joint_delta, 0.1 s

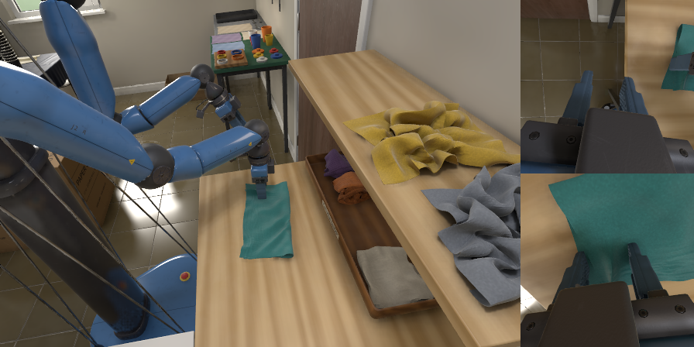R joints -38 26 58 0 -84 47, 475 92 13, 0 -1 -100, -16 -99 1, 50. L joints 18 -11 123 12 -86 -26, 444 282 142, 47 -8 -88, -17 -99 0, 36. Torso joints 737. Base. Camera 423 -596 668, 6 76 -65, 99 -14 -8

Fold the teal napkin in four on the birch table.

R504492507496497497490 L499500500499499501500 B500500500
